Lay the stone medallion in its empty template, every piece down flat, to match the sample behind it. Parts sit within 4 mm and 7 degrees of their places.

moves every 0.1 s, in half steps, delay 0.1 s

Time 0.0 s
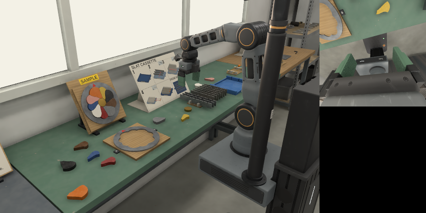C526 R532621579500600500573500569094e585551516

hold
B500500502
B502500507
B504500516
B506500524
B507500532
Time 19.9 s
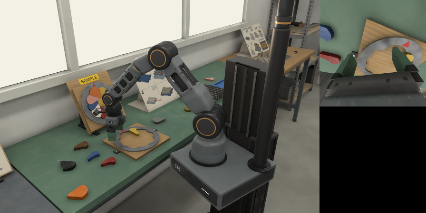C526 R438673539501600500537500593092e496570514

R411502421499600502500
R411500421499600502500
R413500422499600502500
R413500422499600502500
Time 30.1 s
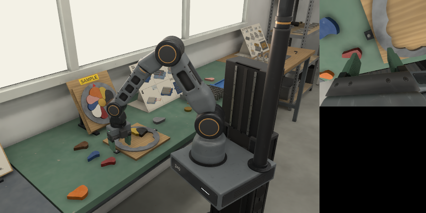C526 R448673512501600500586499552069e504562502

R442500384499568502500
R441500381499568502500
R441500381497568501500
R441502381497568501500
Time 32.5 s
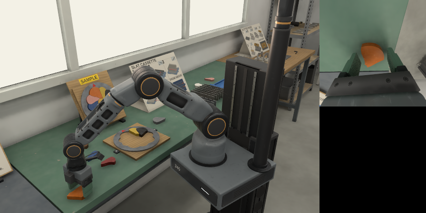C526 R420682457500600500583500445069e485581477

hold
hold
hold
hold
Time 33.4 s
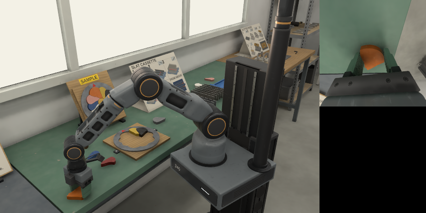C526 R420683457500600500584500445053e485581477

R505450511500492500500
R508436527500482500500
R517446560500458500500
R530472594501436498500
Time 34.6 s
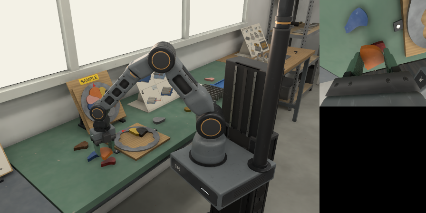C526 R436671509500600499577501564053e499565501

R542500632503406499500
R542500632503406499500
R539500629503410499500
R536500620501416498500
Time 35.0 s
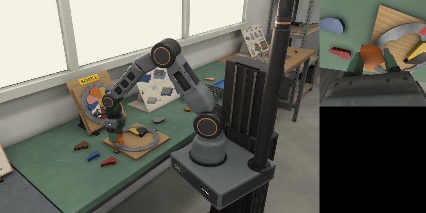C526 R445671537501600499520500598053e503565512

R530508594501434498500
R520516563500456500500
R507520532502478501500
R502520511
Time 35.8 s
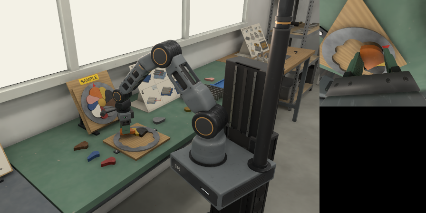C526 R451675558500600500469500595053e503569523

hold
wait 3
R499502502498504496500
R499504502
R497504501
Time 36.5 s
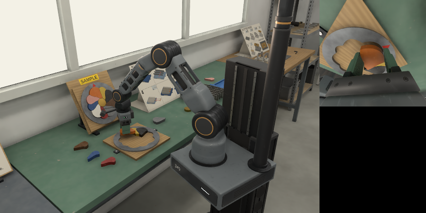C526 R451676558502600499470502596053e502569524

R500504500
R500506500
R500506500
R503506499
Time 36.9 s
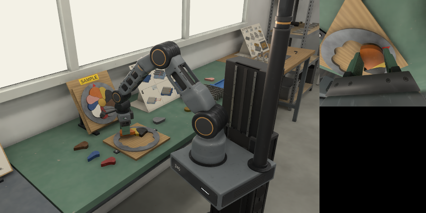C526 R451677558502600499470502596053e502570524

R504506498
R503506499
R500504500
R500504500
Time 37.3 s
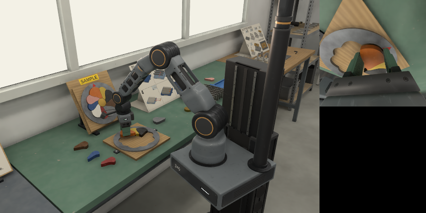C526 R452679558502600499470502596053e502570524

R500504500
R499504502
R497504501
R499504502
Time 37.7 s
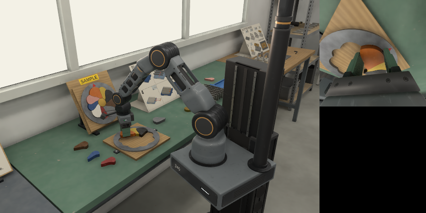C526 R451680558502600499470502596053e501571525

R500504500
hold
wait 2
R500500500500500500510
R500500500500500500506
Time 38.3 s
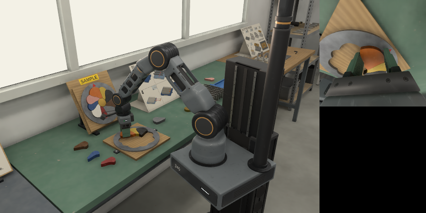C526 R451680558502600499470502596053e501571525

hold
hold
hold
hold
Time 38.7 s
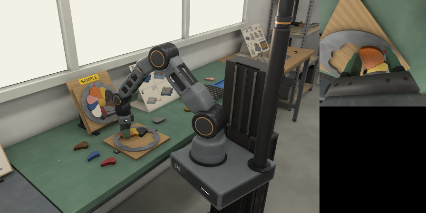C526 R451680558502600499470502596060e501571525

hold
hold
R500486500
R497474498500502500531
R486466493500510500500
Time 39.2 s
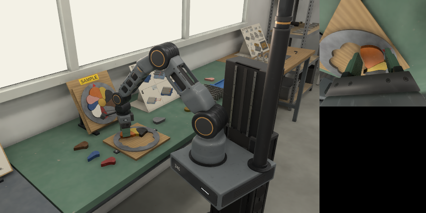C526 R451678558502600499471502596059e502570524

R466468486500522500500
R438480474502538501500
R414492462501554503500
R399500456501564503500
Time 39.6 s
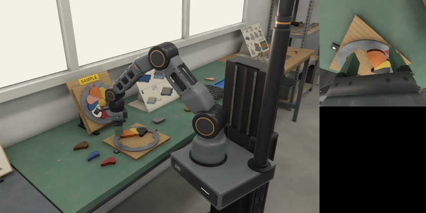C526 R442673554501600500491501600081e500570522

R394500453502566501500
R394500453500568500500
R394500453499568502500
R397502455499566502500
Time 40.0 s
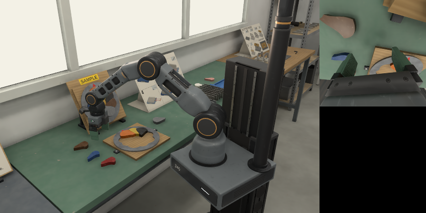C526 R417673543501600500544500590090e486582517

R403502457499562502500
R425508467499548502500
R449516479502532501500
R475522490502516501500
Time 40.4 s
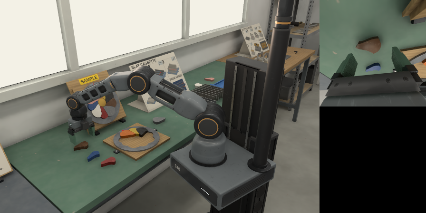C526 R402674536501600499571500570090e478592515

R491520496
R499512502499500502500
hold
hold
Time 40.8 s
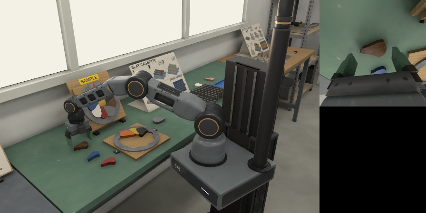C526 R400678536500600500574500567090e476597515

hold
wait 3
R500508500
R498518499
R498526499
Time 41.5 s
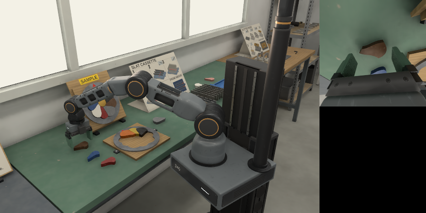C526 R400679536500600500574500567090e476598515

R500526500
R499518502
R499510502500500500465
R500506500
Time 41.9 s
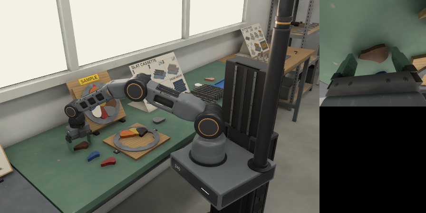C526 R400683536500600500574500567090e475600515

hold
hold
R500498500
hold
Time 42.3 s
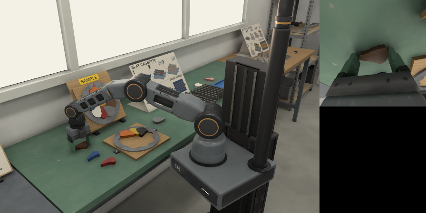C526 R400684536500600500574500567073e475600515

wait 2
R500488500
R502472501
R510450502
R524436504
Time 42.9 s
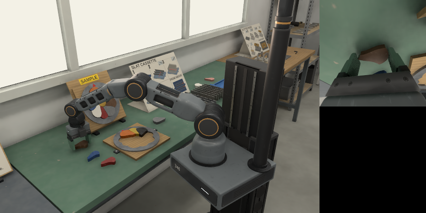C526 R400681536500600500574500567073e475599515

R554448513500498500500
R584472519500496500500
R607490525498496499500
R615496527499496497500
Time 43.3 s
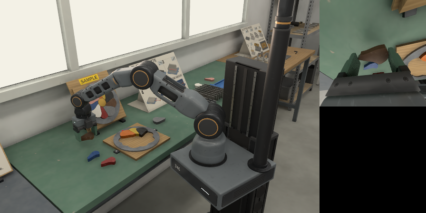C526 R413671539500600499573501569073e487581515

R620498527501496498500
R620500527501496498500
R620500527501494498500
R619500529
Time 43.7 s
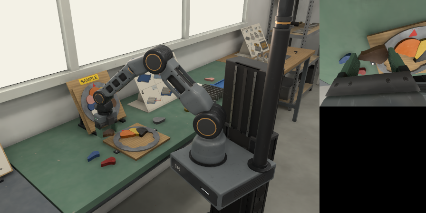C526 R435671544500600500571500570073e497570516

R619500529500496500500
R619500529498496499500
R617500528499494497500
R608500527
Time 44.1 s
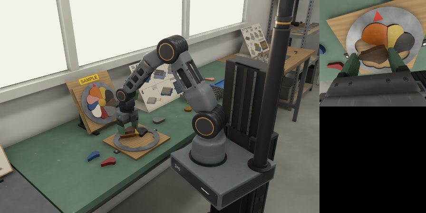C526 R460671550499600499569501573073e510562517

R584508519501496498500
R556516514
R528522509
R509520504
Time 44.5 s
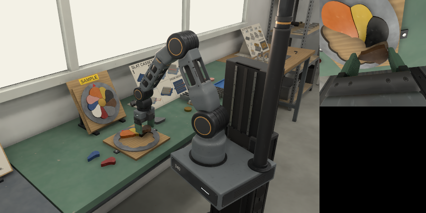C526 R479673555500600499566500575073e519559519

R500512500
hold
hold
hold
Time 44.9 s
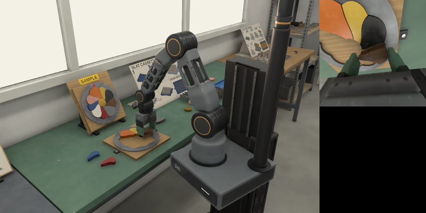C526 R479676555501600500566500575073e518559520

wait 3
R501500498
R502502497
R502504497
R501506498
R500506500
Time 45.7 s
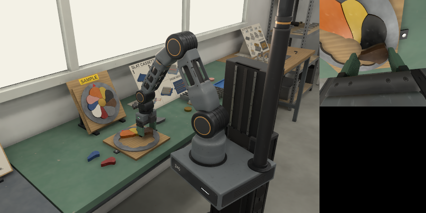C526 R479676554500600500566500575073e517559520

R500506500
R500506500
R497506501
R497506501
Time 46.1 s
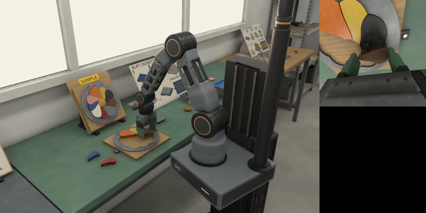C526 R479677554501600500566500575073e517560520

R497506501
R500506500
R500504500
R500504500
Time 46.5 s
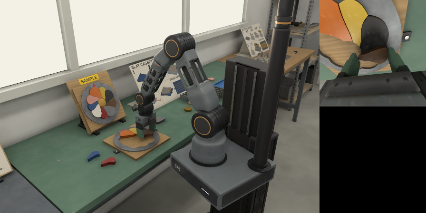C526 R479679554501600500566500575073e516561521

R500506500
R502506501
R502504501
R500502500
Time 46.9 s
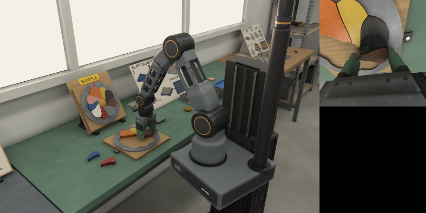C526 R479680555501600500566500575073e515561522

hold
R500500500
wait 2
R500500500500500500510
R500500500500500500506
hold
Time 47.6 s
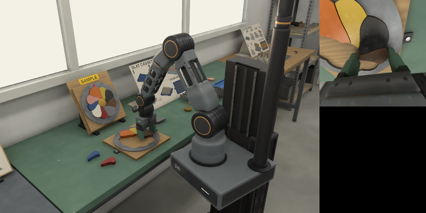C526 R479681555501600500566500575073e515561522

hold
hold
hold
hold
